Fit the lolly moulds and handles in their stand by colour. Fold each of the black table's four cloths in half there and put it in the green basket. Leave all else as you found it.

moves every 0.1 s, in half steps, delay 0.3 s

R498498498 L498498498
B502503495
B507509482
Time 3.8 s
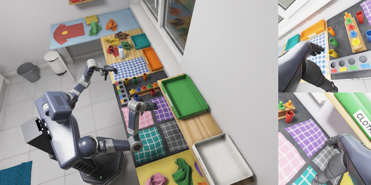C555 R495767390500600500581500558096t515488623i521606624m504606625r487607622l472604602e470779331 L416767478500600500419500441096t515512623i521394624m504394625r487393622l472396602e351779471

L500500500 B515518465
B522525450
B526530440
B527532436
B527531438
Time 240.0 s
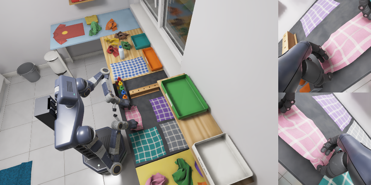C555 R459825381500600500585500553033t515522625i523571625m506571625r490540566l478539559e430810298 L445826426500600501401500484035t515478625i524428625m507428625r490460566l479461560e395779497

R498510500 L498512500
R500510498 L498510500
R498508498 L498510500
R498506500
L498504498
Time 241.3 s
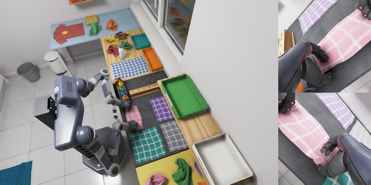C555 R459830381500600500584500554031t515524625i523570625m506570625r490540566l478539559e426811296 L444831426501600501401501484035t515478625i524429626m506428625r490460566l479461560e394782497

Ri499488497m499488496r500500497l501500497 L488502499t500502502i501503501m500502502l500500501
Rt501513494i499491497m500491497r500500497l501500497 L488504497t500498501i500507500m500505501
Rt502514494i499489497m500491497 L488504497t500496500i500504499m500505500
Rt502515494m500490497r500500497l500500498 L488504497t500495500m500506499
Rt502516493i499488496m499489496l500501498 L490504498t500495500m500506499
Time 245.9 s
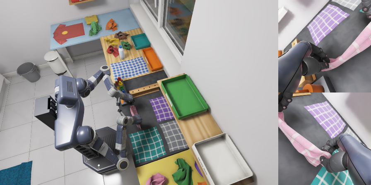C555 R471809385500600500584500554000t518546621i524561625m505559625r490543556l478542551e445802305 L456809430500600500401500484000t515451624i524439626m504442624r490457556l478458551e399772498

R539472512 L543470514e514484493
R543476514 L545476514e514484493
R545480514 L547480516e514488493
R547484514 L549482516e514492493
R543488512 L543486514e514496491
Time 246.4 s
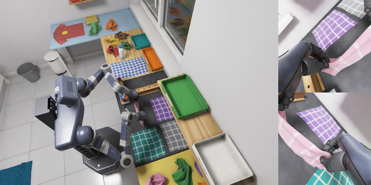C555 R481800388500600500584500554000t518546621i524561625m505559625r490543556l478542551e453793308 L467800434500600500401500484000t515451624i524439626m504442624r490457556l478458551e403766497

R535490510 L537488512e512492493
R520492507 L522492507
R508496502
hold
hold
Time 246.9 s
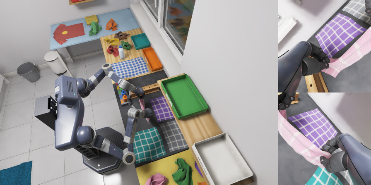C555 R493797392500600500584500555000t518546621i524561625m505559625r490543556l478542551e458788312 L480796438500600500401500484000t515451624i524439626m504442624r490457556l478458551e407762495

hold
hold
hold
hold
hold
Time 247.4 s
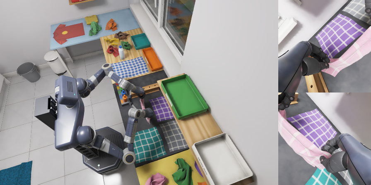C555 R493797392500600500584500554000t518546621i524561625m505559625r490543556l478542551e458788312 L480796438500600500401500484000t515451624i524439626m504442624r490457556l478458551e407762495

hold
hold
hold
hold
hold
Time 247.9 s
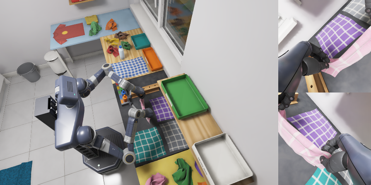C555 R493797392500600500584500554000t518546621i524561625m505559625r490543556l478542551e458788312 L480796438500600500401500484000t515451624i524439626m504442624r490457556l478458551e407762495

hold
hold
R512504503500500496500 L510504502500500496500
R524510507502500492500 L520510505502500492500
R526516509504498490500 L520518505504500490500
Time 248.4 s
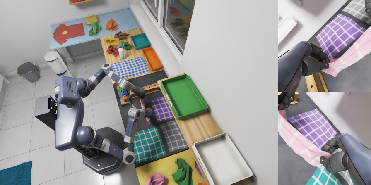C555 R493797392500600500584500554000t518546621i524561625m505559625r490543556l478542551e458788312 L480796438500600500401500484000t515451624i524439626m504442624r490457556l478458551e407762495

R520520507504500490500 L512522505504500490500
R498526500504500490500 L492528498504500490500
R476530491504500490500 L474532493504500490500
R463534488504500490500 L463532490504500490500
R461534488504500490500 L461534488502500490500e478522507
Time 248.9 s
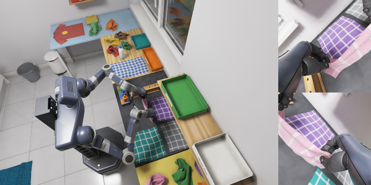C555 R499801394507600502584493554000t518546621i524561625m505559625r490543556l478542551e457790312 L484800439507600503402508484000t515451624i524439626m504442624r490457556l478458551e406766495

R463532488504500490500 L463536488502500492500
R465532490504500492500e459532480 L463536490504500492500
R463534490502500492500e457530480 L463534490504500492500
R463534490502500492500 L463534488504500490500
R463532488502500492500 L463534488504500490500
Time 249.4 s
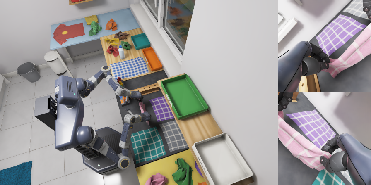C555 R490810391517598506582483554000t518546620i524561625m505559625r490543556l478542551e447801307 L475810436516599505403517485000t515451624i524439626m504442624r490457556l478458551e400772497

R463532488504500492500 L463534490504500492500
R465532490504500492500 L465534490502500492500
R465530490502500492500 L465532490502500492500
R465526490502500492500e447518483 L465528490504500494500e486518499
R467522490502500494500 L465524490504500494500e490514498
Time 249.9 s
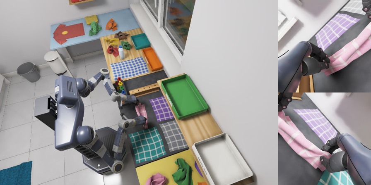C555 R481820388524597508581475554000t518546620i524561625m505559625r490543556l478542551e432811302 L466820433525597508405526485000t515451624i524439626m504442624r490457556l478458551e394781497

R469516489502500496500 L467518490
R472512491502500496500 L469514489500500496500
R474510491 L474512491
R474508491500500498500 L474512491502500498500
R476508491500500498500 L474510493
